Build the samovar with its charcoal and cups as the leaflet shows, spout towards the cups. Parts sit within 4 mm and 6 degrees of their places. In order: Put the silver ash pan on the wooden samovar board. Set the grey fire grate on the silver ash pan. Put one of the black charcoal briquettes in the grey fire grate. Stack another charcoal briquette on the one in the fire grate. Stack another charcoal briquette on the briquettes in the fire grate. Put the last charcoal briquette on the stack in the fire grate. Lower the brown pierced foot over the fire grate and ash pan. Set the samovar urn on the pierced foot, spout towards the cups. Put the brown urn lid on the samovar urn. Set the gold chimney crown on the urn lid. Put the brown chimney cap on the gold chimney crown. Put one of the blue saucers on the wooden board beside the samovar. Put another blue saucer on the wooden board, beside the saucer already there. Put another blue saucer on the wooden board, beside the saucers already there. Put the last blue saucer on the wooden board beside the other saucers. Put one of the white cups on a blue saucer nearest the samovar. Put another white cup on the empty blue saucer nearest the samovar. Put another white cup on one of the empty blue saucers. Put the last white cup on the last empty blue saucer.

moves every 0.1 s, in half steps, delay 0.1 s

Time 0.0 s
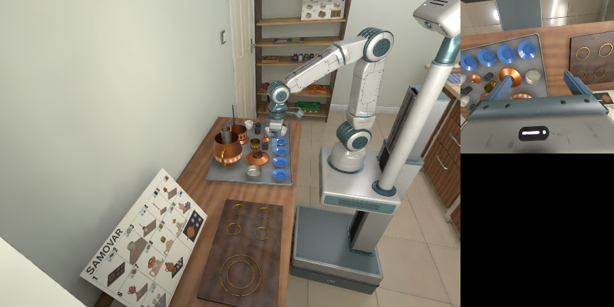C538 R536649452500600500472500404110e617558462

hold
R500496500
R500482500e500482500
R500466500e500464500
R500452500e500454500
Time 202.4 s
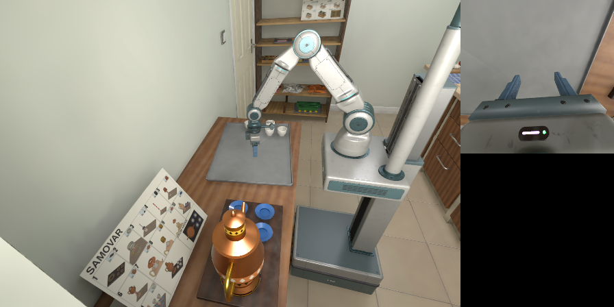C538 R515688493500600500497500400071e567558487

R498490615500516500500e513514552
R500490615500516500500e511516551
R497492613502516500500e508518549
R497490613502516500500
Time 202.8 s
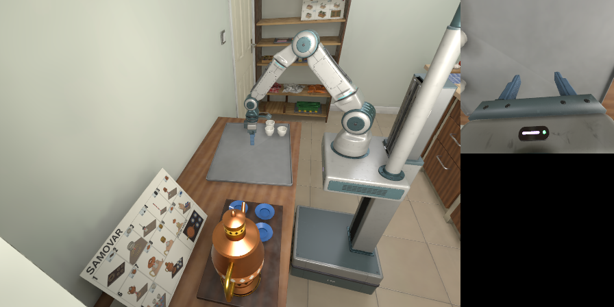C538 R515686516500600499485499401071e570561499

R497490613500516500500
R497490613500516500500
R497492613500516500500
R497492613500516500500
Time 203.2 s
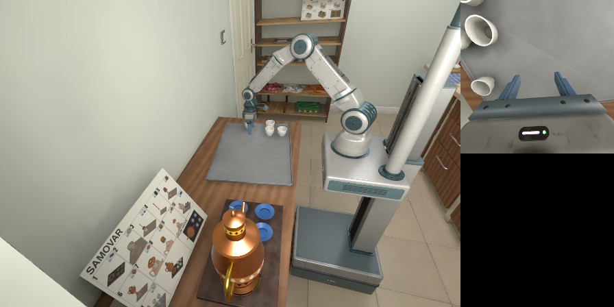C538 R514684540500600499474500404071e571566509

R497490613502516502500
R497490613502516502500
R497490613500516500500
R498494609500516500500
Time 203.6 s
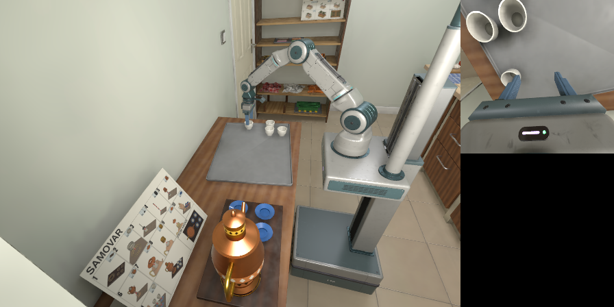C538 R513682564500600500463500407071e571574519

R498510588500512500500
R499526562502508502500
R498534531
R498530511502502500500
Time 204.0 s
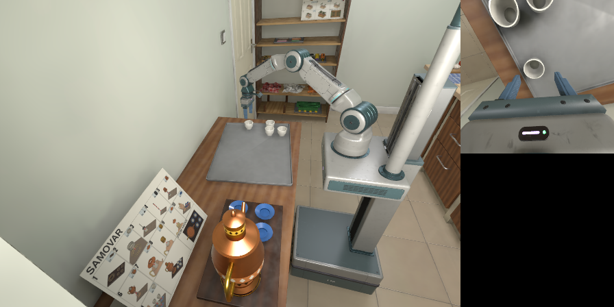C538 R513684582500600499454500411071e570586528

R500518500
R500506498500500500500
hold
hold
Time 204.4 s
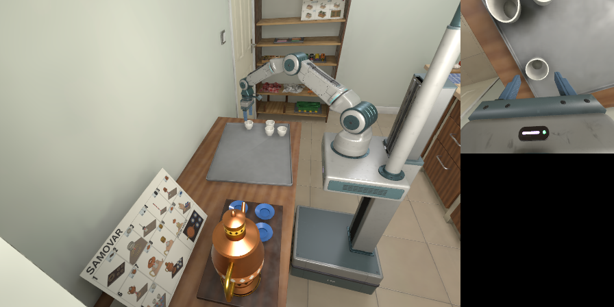C538 R513688583500600500454500411071e569589529

hold
hold
R500500500
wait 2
R502520500
R502540500
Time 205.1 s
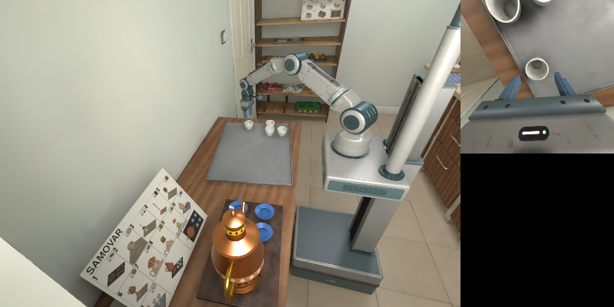C538 R513688583500600500454500411071e569589529

R502554500
R500552500
R500544500
R500532500
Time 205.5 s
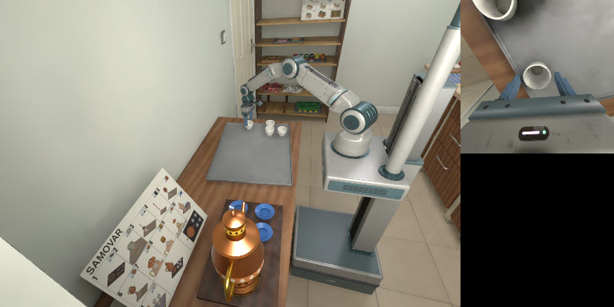C538 R513699583500600500454500411071e567594531

R500516500
hold
R500500500
R500500500500500500460
R500500500500500500460
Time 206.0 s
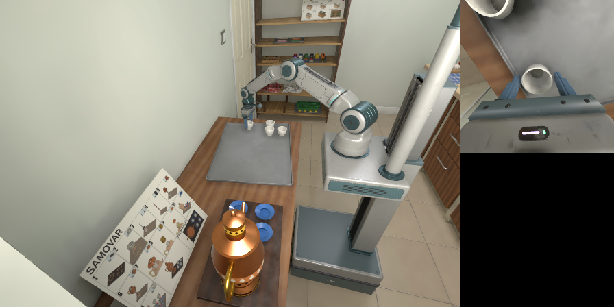C538 R513702583500600500454500411071e567597531

R500500500500500500460
R500500500500500500490
R500500500500500500490
R500500500500500500490
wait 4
R500476498
R498454490
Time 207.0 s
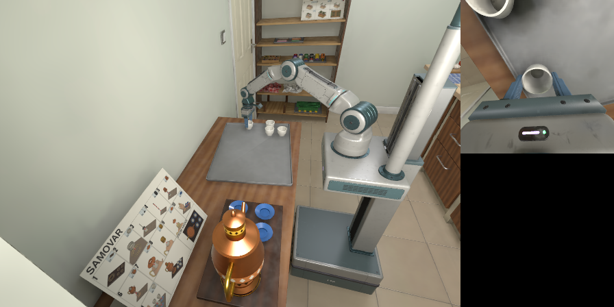C538 R513702583500600500454500411058e567597531

R494444462
R491456428500496500500
R486472405500494500500
R484486393498494500500
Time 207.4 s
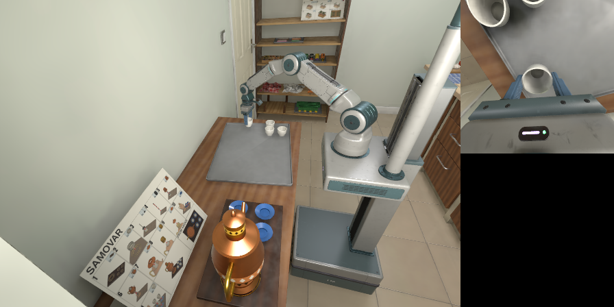C538 R512693576500600500455500411058e568587526

R483492389498496500500
R483494389500494500500
R485494389500494498500
R485494389500494498500e492468451
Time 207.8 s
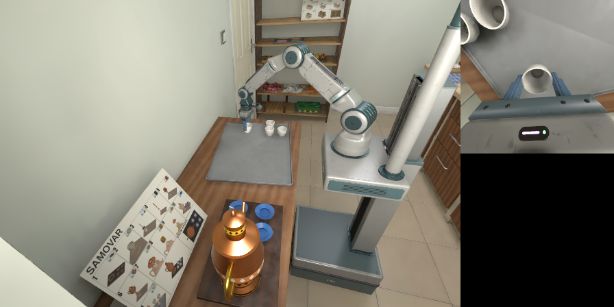C538 R508691554499600500458500409058e566576515

R483494389500494500500
R483494389500494500500
R482494387498494500500
R483494389498494500500
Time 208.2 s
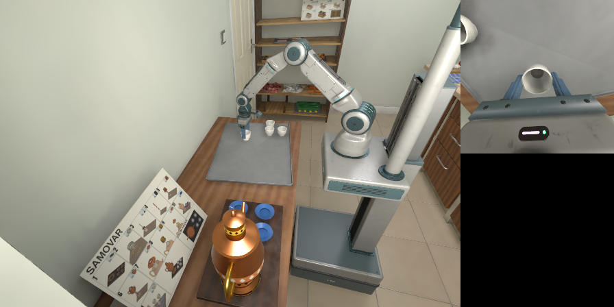C538 R505689530500600501462501407058e563570504

R485494391500494500500
R483494389500494500500
R482494387500494500500
R483494389498494500500
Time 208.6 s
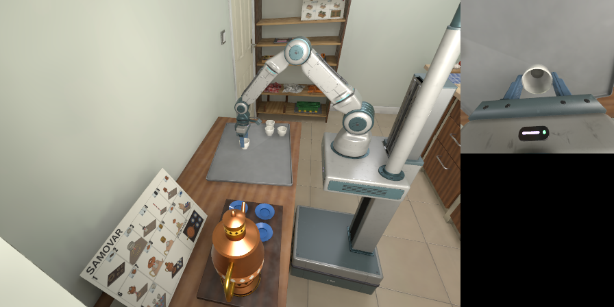C538 R502688507500600500466500406058e561565492

R485494391498494500500
R483494389500494498500
R483494389500494500500
R483494389500494500500
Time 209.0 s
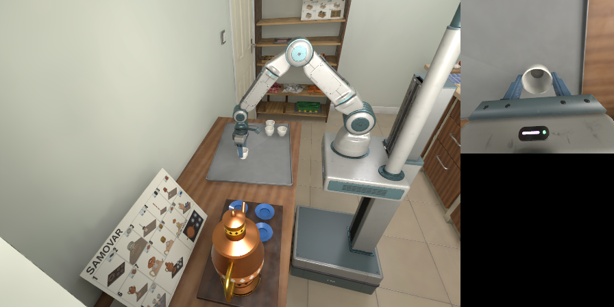C538 R499687484500600500470500405058e558564480

R485494391500494500500
R483494389500494500500
R483494389498494500500
R483494389498494500500
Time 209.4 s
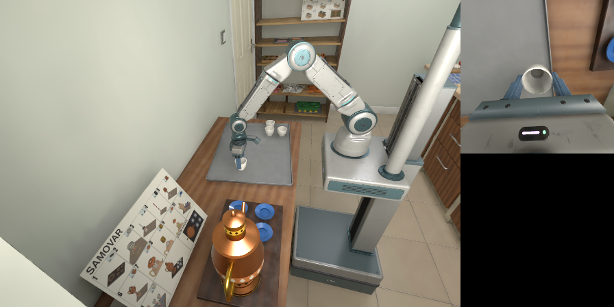C538 R495686461500600500474500403058e556564468

R483494389500494500500
R485496389500494500500
R485496389500494500500
R485494391500494500500
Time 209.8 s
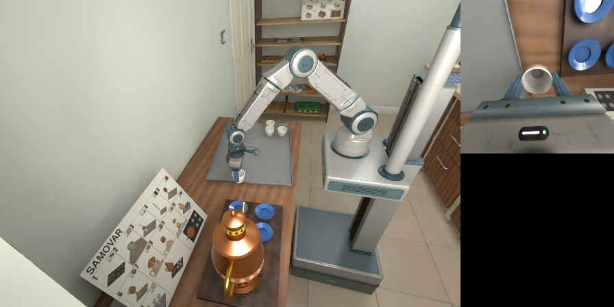C538 R492685438500600500479500402058e554566456

R483494391500494500500
R483494389498494502500
R483494389498494500500
R483494389500494500500
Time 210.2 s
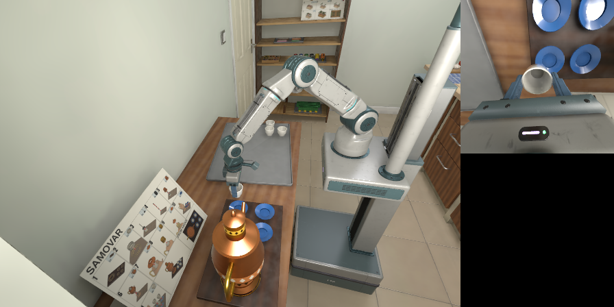C538 R489684415500600500483500401058e552571444

R485494389500494500500
R486498393
R489512417498496502500
R490528443
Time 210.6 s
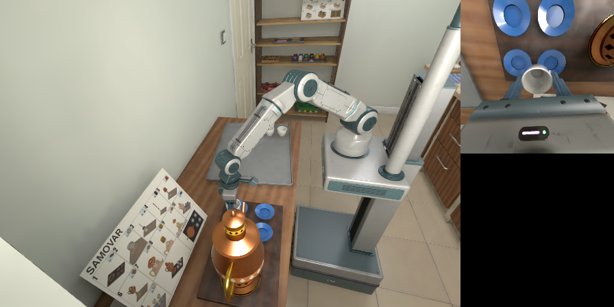C538 R485683392500600500486500401058e550579432

R494534473500498500500
R498530490
R500518500
hold
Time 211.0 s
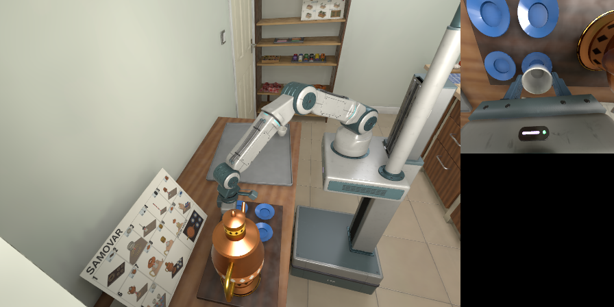C538 R484689384500600500488500401058e547586427

hold
hold
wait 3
R500512502
R502526502e491512504
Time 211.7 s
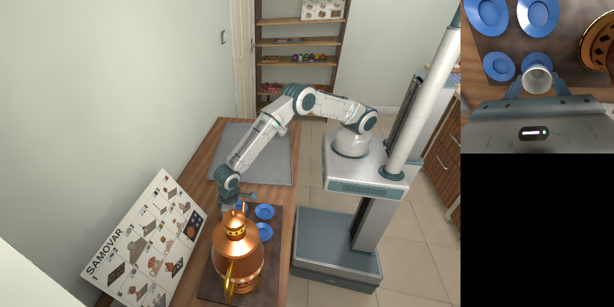C538 R484690384500600500488500401058e547587427

R502534502
R500530500
R500524502
R500518500
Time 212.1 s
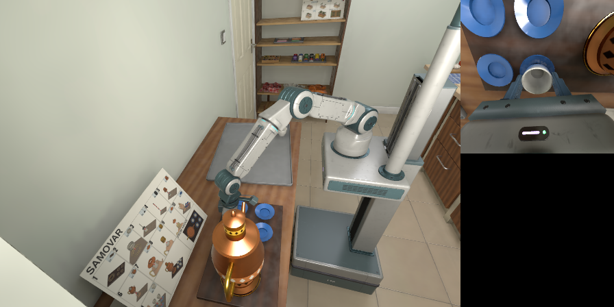C538 R484697385500600500488500401058e545590427

hold
R500502500
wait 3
R500500500500500500513
hold
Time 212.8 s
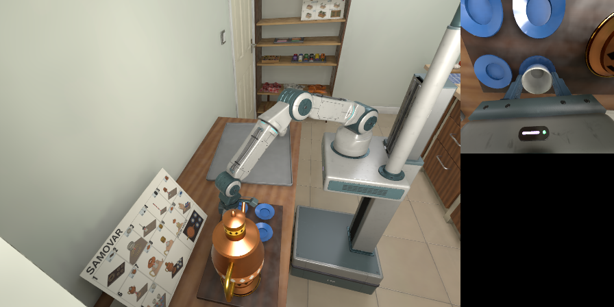C538 R484698385500600500488500401058e545591426

hold
hold
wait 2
R500476502
R503452505
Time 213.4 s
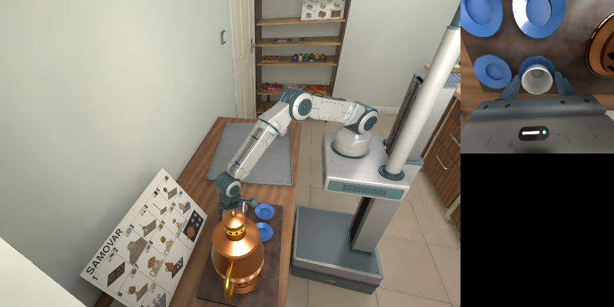C538 R484698385500600500488500401071e545591426

R512430526
R525428550500502500500
R536448576500506502500
R544476593500506502500
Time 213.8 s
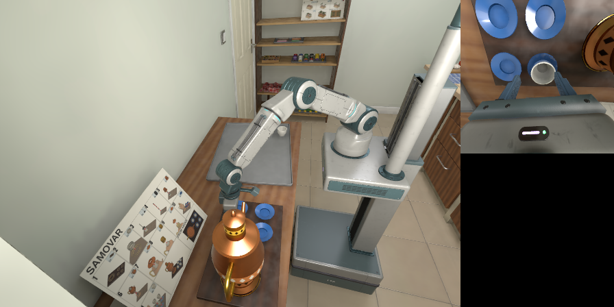C538 R486686390500600500488500401071e549580431

R548494602500506500500
R548496604500506500500
R550498602500506502500
R548498602500506502500
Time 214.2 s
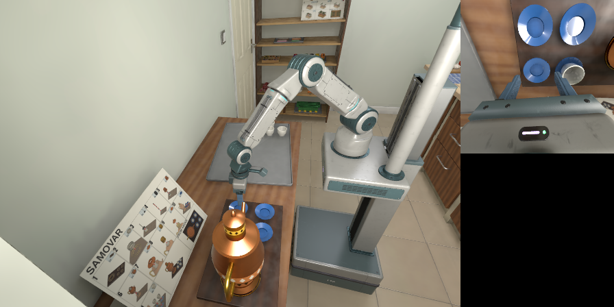C538 R496683410498600500483500401071e556567442

R548498602500506500500
R548498604502506500500
R548498602502508502500
R548498602500508502500
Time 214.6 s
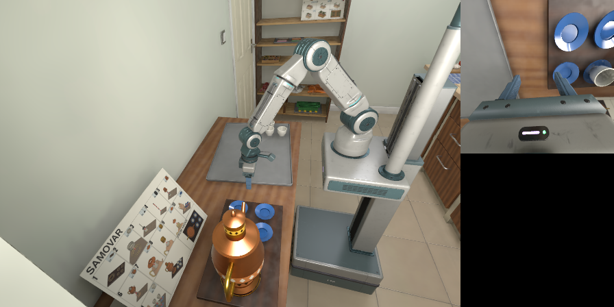C538 R506683431497600500479500402071e563558452

R548498602500506500500
R548498604500506500500
R548498602500506502500
R548498602502506502500
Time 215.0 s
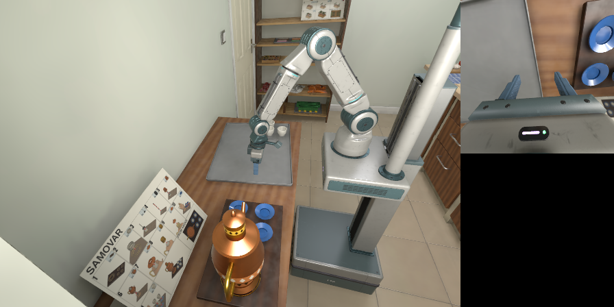C538 R516682452496600500474499403071e569552462

R548496602502506500500
R548498602500506500500
R550498604500506502500
R550498604502506502500
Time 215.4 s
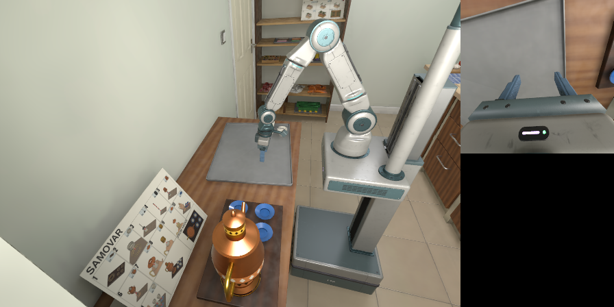C538 R526682474495600501470499405071e576548472

R548498602502506502500
R548498602500508502500
R548498604500508502500
R548498602502506500500
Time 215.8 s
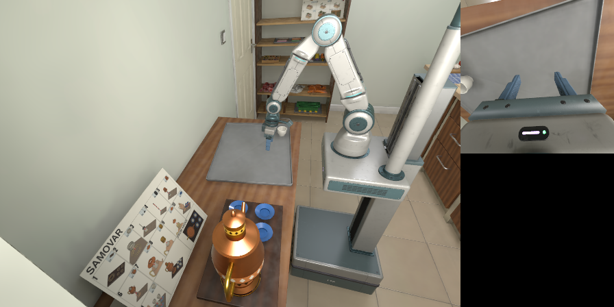C538 R536681495493600502466499406071e583546483

R548498600502506500500
R548498602500506502500
R550498604500506502500
R550498604502506502500
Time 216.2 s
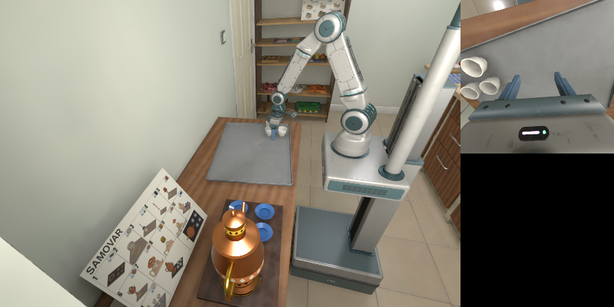C538 R546681516493600502461499408071e590546493

R548498602502506502500
R548498602502508502500e537512551
R548498602500508500500
R547500598500506500500
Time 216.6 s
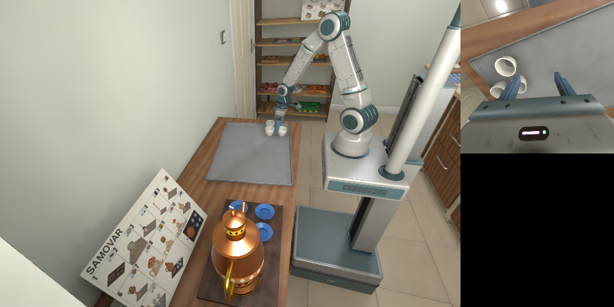C538 R556680538491600503457499410071e597548503

R537514580502504502500
R526530556502504502500
R510536529
R502530510
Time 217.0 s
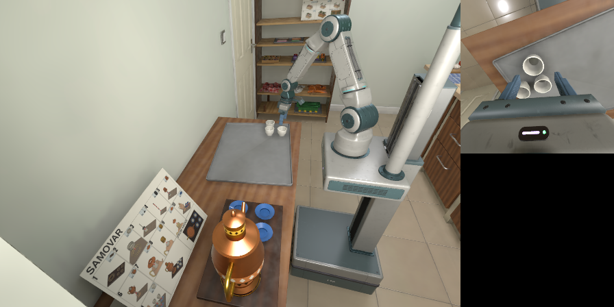C538 R564683555491599504454499411071e602553513

R498518500
hold
hold
hold
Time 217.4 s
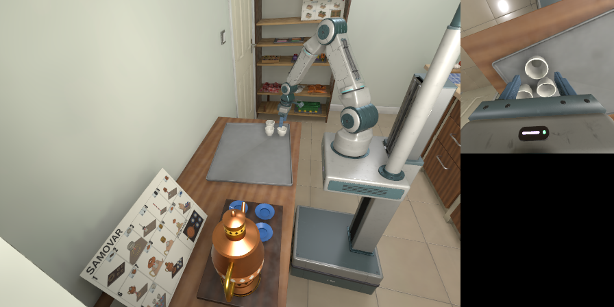C538 R564688556491599504454500411071e600555517

hold
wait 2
R500520502
R500540502
R498552502
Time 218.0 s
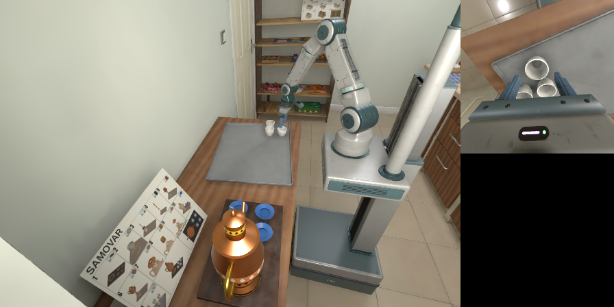C538 R564690556491599504454500411071e600556517

R496552501
R498544498
R500532500
R500516500
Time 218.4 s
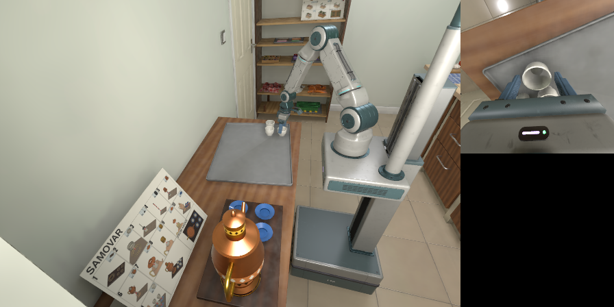C538 R564700556491599504454500411071e596562523

hold
hold
R500500500500500500460
R500500500500500500460
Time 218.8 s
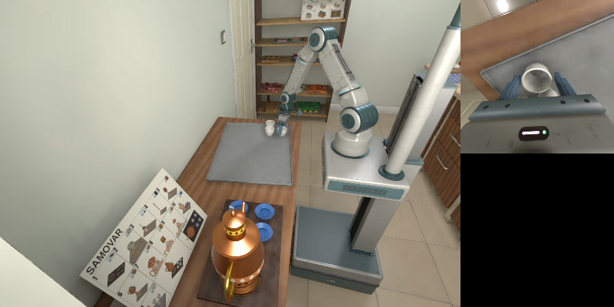C538 R564701556491599504454500411071e595564524

R500500500500500500460
R500500500500500500490
R500500500500500500490
R500500500500500500490
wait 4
R500476500
R500448498
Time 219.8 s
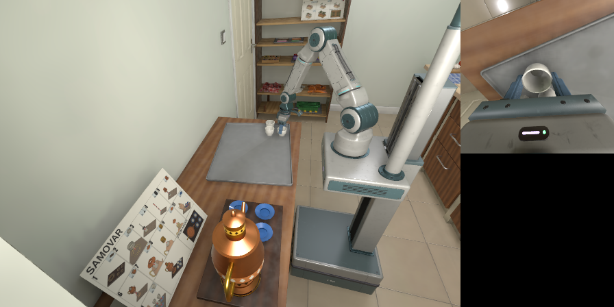C538 R564701556491599504454499411057e595564524

R497420484500498500500
R491410469500496500500
R482416443500492500500
R477436419500488498500
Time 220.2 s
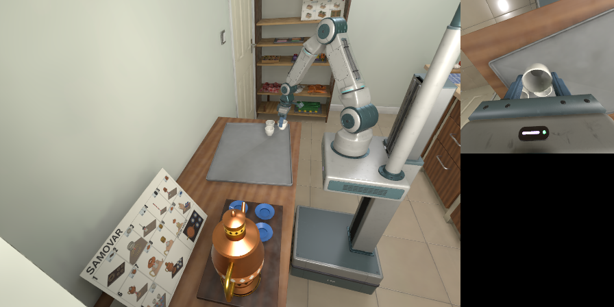C538 R562685552490599505455500411057e600554515

R471464402500486498500
R468486394498484500500
R467498390498484500500
R467502390500484500500
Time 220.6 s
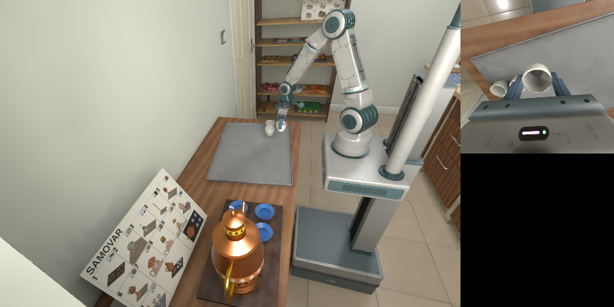C538 R556678532491599503465500406057e600546500

R466502389500484500500
R467502390500484500500
R469502390498484500500
R469504390498484500500
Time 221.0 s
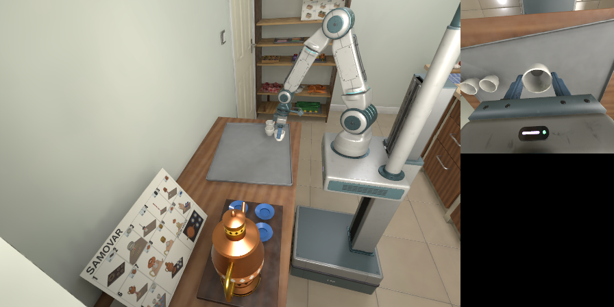C538 R550678509491600503476500403057e595543490

R467504390498484500500
R467502390500484500500
R467502390500484500500
R469502390500484500500
